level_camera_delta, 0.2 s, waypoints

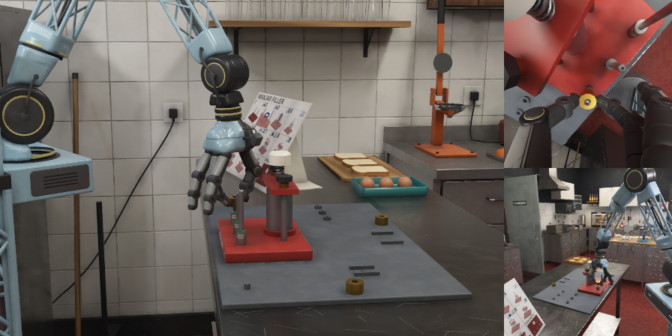R -40 360 1457, 7 100 1, -78 6 -62, 25, tips 0 -26 175, 30 94 177, 0 22 178, -30 95 176. Base. Camera 465, 0 20 98, 100 0 0

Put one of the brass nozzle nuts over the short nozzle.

R500521500500500500486t500513496i500500500m500479492r500500500 B500500500
